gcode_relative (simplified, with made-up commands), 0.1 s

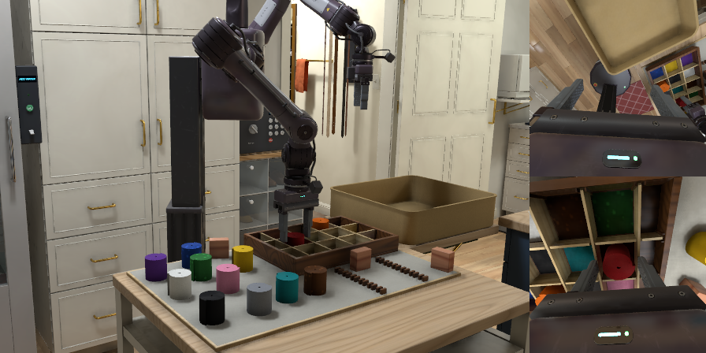R 218 -440 69, -1 0 -100, -84 -55 0, 64. L 441 -55 373, 0 0 -100, 0 -100 0, 110. Base. Camera 108 -1868 523, 2 98 -21, 100 -2 1

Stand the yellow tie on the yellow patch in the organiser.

T1 G91 G1 X0.1 Y-0.1 Z9.0
